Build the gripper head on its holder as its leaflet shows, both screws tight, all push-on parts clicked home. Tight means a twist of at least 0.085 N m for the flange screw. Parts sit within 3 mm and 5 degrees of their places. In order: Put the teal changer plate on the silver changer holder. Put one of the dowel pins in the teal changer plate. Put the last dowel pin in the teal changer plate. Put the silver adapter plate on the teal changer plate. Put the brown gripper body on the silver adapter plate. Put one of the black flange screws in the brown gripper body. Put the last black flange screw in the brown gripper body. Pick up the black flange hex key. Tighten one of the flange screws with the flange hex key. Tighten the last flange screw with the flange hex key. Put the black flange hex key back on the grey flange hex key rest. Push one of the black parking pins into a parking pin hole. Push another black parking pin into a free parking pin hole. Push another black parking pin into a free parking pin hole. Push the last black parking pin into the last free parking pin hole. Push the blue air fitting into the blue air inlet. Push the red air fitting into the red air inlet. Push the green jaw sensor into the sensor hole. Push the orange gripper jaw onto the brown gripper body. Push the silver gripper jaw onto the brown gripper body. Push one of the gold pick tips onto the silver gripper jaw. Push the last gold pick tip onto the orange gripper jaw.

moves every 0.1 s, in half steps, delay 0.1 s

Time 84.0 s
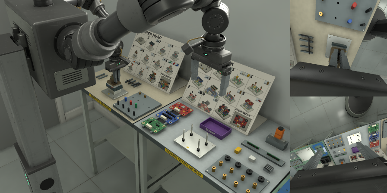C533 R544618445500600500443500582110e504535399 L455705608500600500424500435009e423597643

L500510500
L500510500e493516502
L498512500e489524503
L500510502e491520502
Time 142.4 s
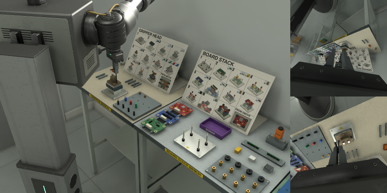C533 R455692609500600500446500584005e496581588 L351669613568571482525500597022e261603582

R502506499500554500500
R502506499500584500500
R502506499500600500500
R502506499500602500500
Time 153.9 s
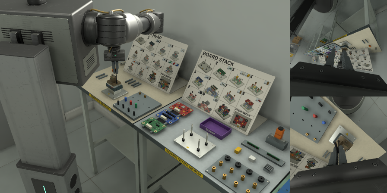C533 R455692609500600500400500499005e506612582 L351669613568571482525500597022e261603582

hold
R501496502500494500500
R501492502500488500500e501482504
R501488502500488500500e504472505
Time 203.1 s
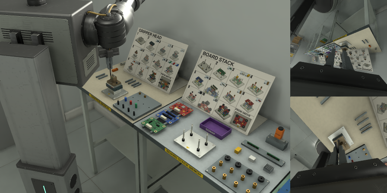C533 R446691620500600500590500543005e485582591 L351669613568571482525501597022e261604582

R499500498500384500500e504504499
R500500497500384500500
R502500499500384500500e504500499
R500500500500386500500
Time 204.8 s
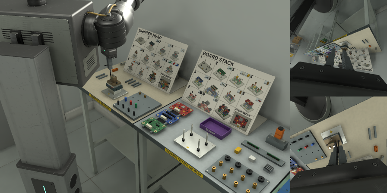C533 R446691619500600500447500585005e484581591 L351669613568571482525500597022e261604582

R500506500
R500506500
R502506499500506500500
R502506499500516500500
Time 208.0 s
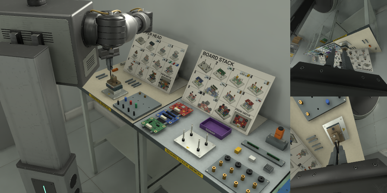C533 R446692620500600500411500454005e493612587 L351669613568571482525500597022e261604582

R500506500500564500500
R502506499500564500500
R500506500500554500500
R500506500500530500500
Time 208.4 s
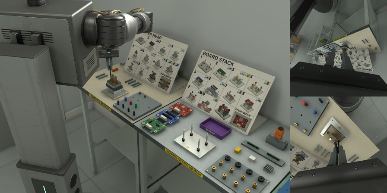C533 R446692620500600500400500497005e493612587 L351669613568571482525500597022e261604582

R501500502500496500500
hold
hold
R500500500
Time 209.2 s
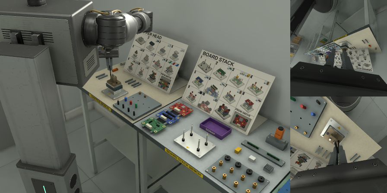C533 R446692620500600500400500498005e493612587 L351669613568571482525500597022e261604582

R500490500500488500500e502480503
R500488500500488500500e502478503
R500490500500478500500e501470504
R500494500500464500500e499452508
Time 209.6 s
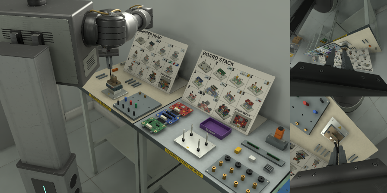C533 R446690620500600500401500488005e494608587 L351669613568571482525500597022e261604582

R502498499500440500500e496452508
R502500499500416500500
R500498500500404500500e497468502
R502500499500400500500
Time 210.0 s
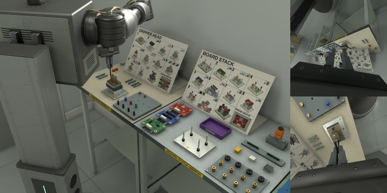C533 R446690620500600500417500444005e493600589 L351669613568571482525500597022e261603582

R500498500500400500500
R500500500500400500500
R499500498500400500500
R502500499500400500500e491472504
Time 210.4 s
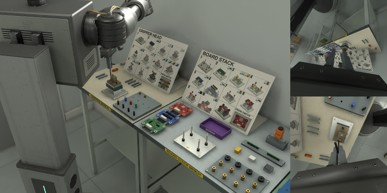C533 R446690620500600500476500403005e492595590 L351669613568571482525500597022e261604582

R500498500500400500500
R500498500500402500500
R500500500500424500500
R500500500500450500500
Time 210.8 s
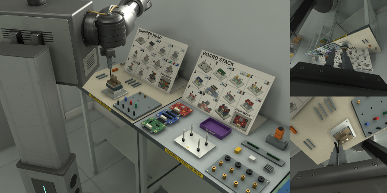C533 R446690620500600500543500410005e489590590 L351669613568571482525500597022e261603582

R500500500500474500500
R500500500500488500500
hold
hold
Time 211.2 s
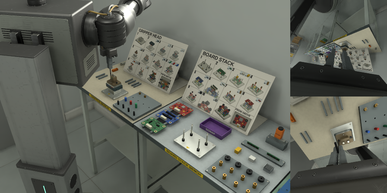C533 R446690620500600500559500419005e489588590 L351669613568571482525500597022e261603582

hold
R500500497
R500504497
R500506497
R500508497
R502506499
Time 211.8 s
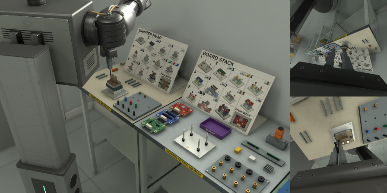C533 R446691619500600500559500419005e489589590 L351669613568571482525500597022e261603582

R500506500
R500506500500504500500
R500508500500512500500
R500508500500522500500
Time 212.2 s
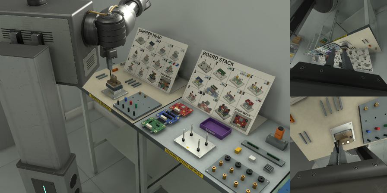C533 R446692619500600500557500418005e488590590 L351669613568571482525500597022e261603582

R502504499500532500500
R500502497500536500500
R500504497500538500500
R500500500500498500500
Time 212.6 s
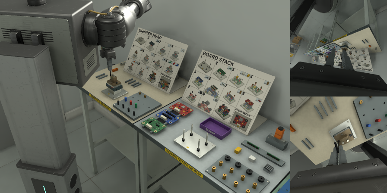C533 R446692619500600500541500409005e489592590 L351669613568571482525501597022e261603582

hold
hold
hold
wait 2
R500502500500506500500
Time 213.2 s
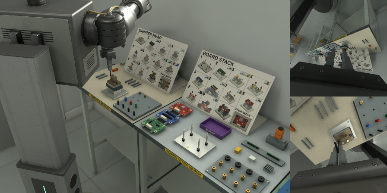C533 R446692619500600500542500409005e489592590 L351669613568571482525500597022e261603582

R500504500500514500500
R500506500500518500500
R500506500500520500500
R502506499500520500500
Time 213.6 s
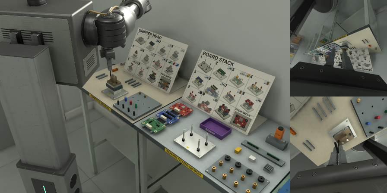C533 R446692620501600500535500406005e489593590 L351669613568571482525500597022e261603582

R500500500500496500500
hold
R500500500500494500500
hold
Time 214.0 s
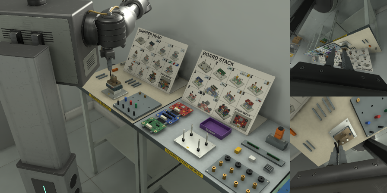C533 R446692620501600500533500406005e489593590 L351669613568571482525501597022e261604582

hold
R500500500500490500500
R500498500500482500500
R500494500500484500500
R500492500500492500500
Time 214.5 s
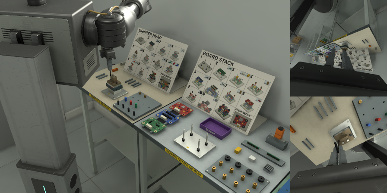C533 R446692620501600500540500409005e489592590 L351669613568571482525500597022e261603582

R500490500
R500488500
hold
hold
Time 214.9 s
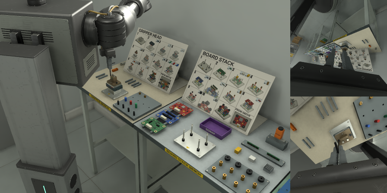C533 R446690620501600500542500409005e489591590 L351669613568571482525500597022e261603582

R502500499
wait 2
R500494500 L521496502
R500490500 L545494505
R500484500 L572492507
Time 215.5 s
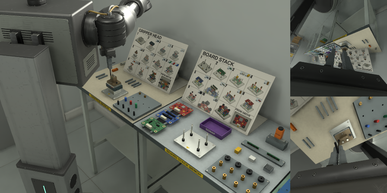C533 R446690620501600500542500409005e490590590 L352669613568571482525501597022e261604583

R500476500500498500500 L590490509
R498460501501496502500 L600488509
R496448501505492506500 L599488510
R486454498519470523500 L596488510
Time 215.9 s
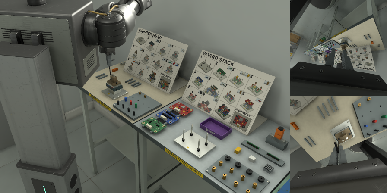C533 R445684620500600501544500410005e490587590 L369667615568571482525501597022e270609593

R473464497534448540500e604488460 L597488509
R468470493541436550500e622512447 L600488509e575512557
R467470495540434552500 L602488508e577506553
R467470495540434552500 L599488510
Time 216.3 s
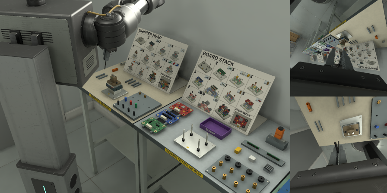C533 R440676619475596516566529430005e508584583 L389665617568571482525501597022e285613605

R464472491541436550500 L596490510502502499500
R471476494534450540500 L591488511
R479484495523466528500 L587490509
R490492497511482515500 L573498506
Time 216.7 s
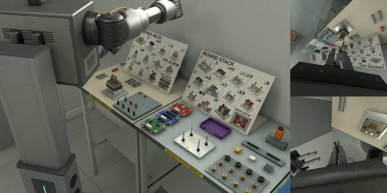C533 R434671618438576520571565473005e525594572 L410662620568571481526500596022e303614615

R496496498 L557508501
L536512499
L519514496
R497500500 L508510497
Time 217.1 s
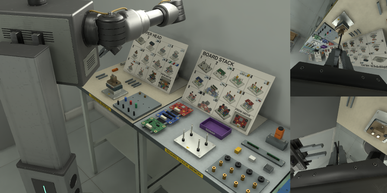C533 R433669618432571518568571482005e527596570 L422663620568571482526500597022e315616619

L503504498
hold
hold
L500500500
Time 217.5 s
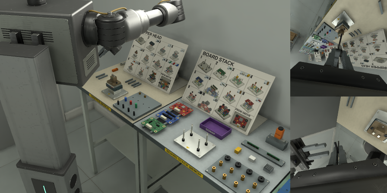C533 R433669618432571518569571482005e527596570 L423664620568571482526500597022e316617619

hold
hold
L506506498
L512514496
L520522493
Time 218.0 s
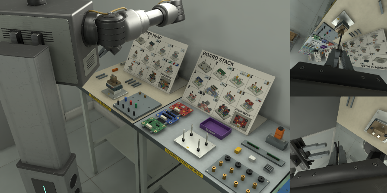C533 R433669618432571518569570482005e527596570 L424665620569571482526500597022e316617619

L524526492498498501500
L527528493
L525524494
L516516496
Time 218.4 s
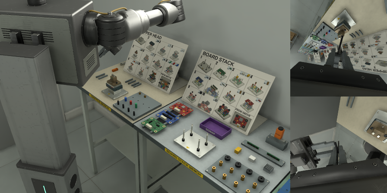C533 R433670618432571518568571482005e527596570 L429671618568571482525501597022e321621619

L509508496
L503504498
hold
hold
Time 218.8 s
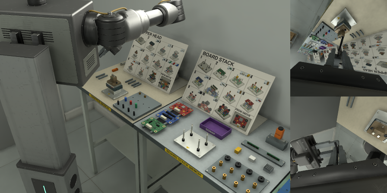C533 R433669618432571518568571482005e527596570 L431672618568571482525501597022e323623619

L500500500500500500478
hold
hold
hold
hold
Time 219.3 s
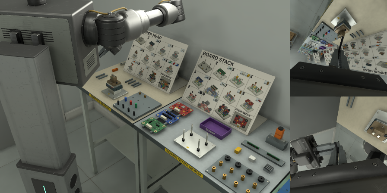C533 R433670618432571518568571482005e527596570 L431673618568571482525501597005e323623619

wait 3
R500500500501500502518
hold
R502500499500500500500
hold
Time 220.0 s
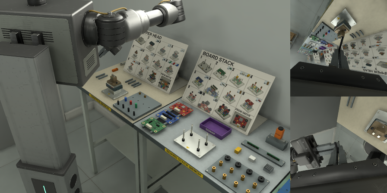C533 R433670618431570518568571482010e527597570 L431673618568571482525501597005e323623619

hold
hold
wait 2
R510490497
R521478495
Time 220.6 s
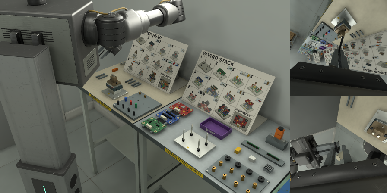C533 R433670617432571518568571482023e527597570 L431673618568571482525501597005e323623619

R533464491
R544462483
R557472469
R571490454e556484440
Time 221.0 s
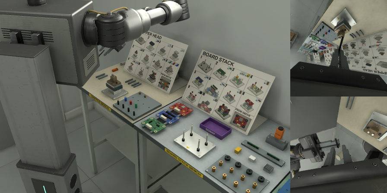C533 R439663616432571518568571482023e533592566 L431673618568571482525501597005e323623619

R580504443e559490428 Le498496501
R583508438
R585512437
R583514438
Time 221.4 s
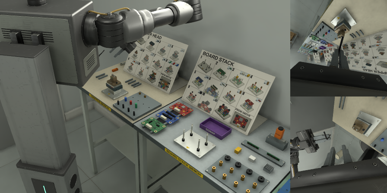C533 R455663605432571519568571482023e545590551 L431672618568571482525501597005e323622619

R583512438
R582512436
R583512438e535492411
R585512437
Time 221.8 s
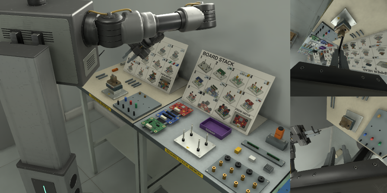C533 R473665592432571519568571482023e554591532 L431673618568571482525501597005e323622619

R583512438
R580512437
R564510452
R542506470
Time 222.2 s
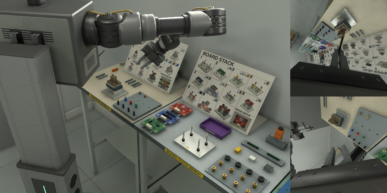C533 R490668579431570519568571482023e559591513 L431673618568571482525501597005e323622619

R519502486
hold
hold
R498500501
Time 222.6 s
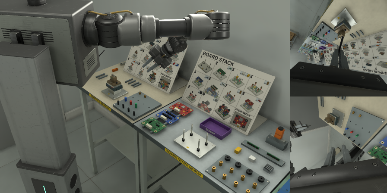C533 R496669575431570518568571482023e560591507 L431673618568571482525501597005e323622619

hold
B500500497
B500500489
B500500476
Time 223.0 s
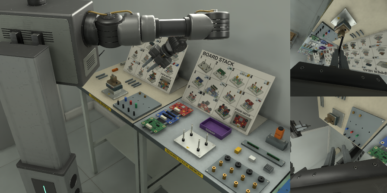C533 R496669575432571518568571482023e560591507 L431673618568571482525501597005e324622619

R502500499 B500500463
L505498496 B500500452
R505500496 B500500444
B500500435
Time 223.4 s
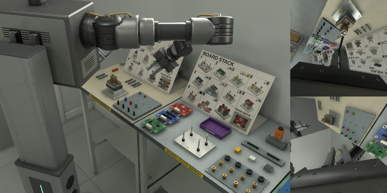C533 R503669564434571525566571475023e560591490 L443673614566571475535501594005e336622626

B500500430
L500500500 B500500425
L500500500500502500500 B500500425
R500500497 B500500425
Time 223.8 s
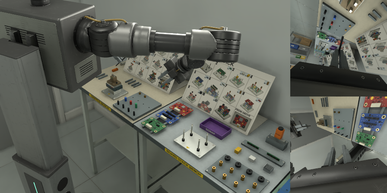C533 R515669541441571539559571462023e555591456 L467672602559571461554501584005e365622636

L498500499 B500500426
B500500431
B500500438
B500500448
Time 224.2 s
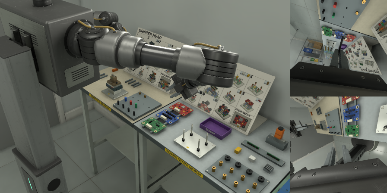C533 R522669513451571551549571449023e542591422 L489673583549571449572501569005e397622640

R497498503 B500500458
R498498506 B500500469
L499500504 B500500481
hold
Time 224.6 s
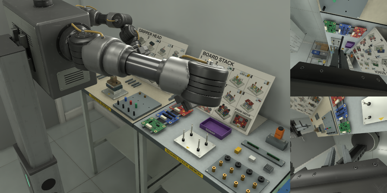C533 R523669497458570557542571443023e530591404 L499673570541571443581501559005e416622639

R499500504 L497500503501498498500
hold
hold
L500498500
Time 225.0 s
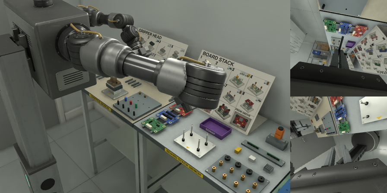C533 R523669496459571558541571443023e529591402 L500673570542571443581500559005e417622639

hold
hold
hold
hold
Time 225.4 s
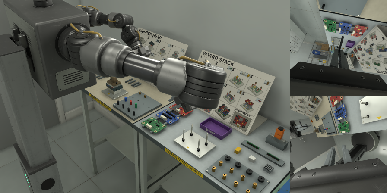C533 R523669496459571557541571443023e529591402 L500672570542571443581500559005e417622639

L493512519505500503500
L485526540510498509500
L477542564515498512500
L473552578521498516500
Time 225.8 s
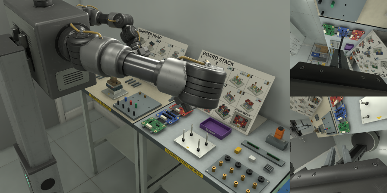C533 R523669496459571557541571443023e529591402 L498676575539575446580500559005e416621640

L469558585522496518500
L469556585524496519500
L469556585524498517500
L469554585523498516500
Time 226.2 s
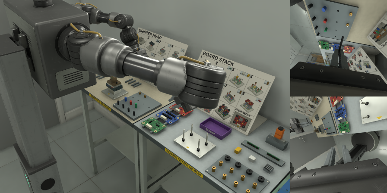C533 R522669496459571557541571443023e529591402 L492688592530586460579501561005e414619642

L469556585522496518500
L469556585524496519500
L469556585524496519500e511490497
L469556587524498517500
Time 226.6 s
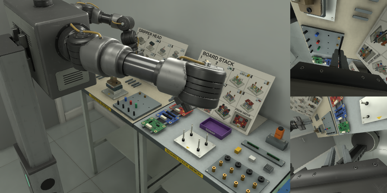C533 R522669496459571557541571443023e529591402 L485700610519595475578501563005e415618642

L468556591524498519500
L465556592526496519500
L468552582523496516500
L474546566519498513500
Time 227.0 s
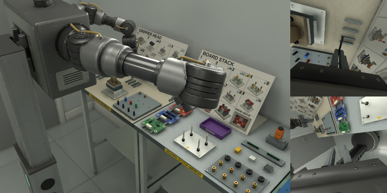C533 R523669496459571557541571443023e529591402 L478711629506599491576501565005e418618640

L481544547514498510500
L490544528509498506500
L496536514
L499524504502500501500
